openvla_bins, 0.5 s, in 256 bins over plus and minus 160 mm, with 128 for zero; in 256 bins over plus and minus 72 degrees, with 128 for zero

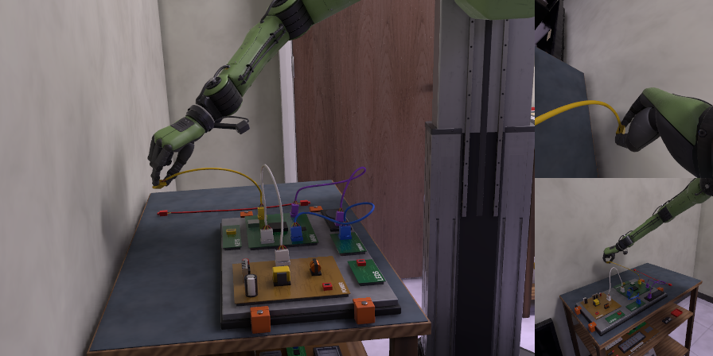R -217 4 1201, -38 89 24, -56 -2 -83, 5, tips 15 34 124, 16 62 125, 7 45 62, -10 43 56. Base. Camera 1271, -5 -96 -27

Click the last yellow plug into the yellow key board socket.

128 123 134 127 128 128 0 128 128 128 128 128 128 128 128 128 128 128 128 67 128 128
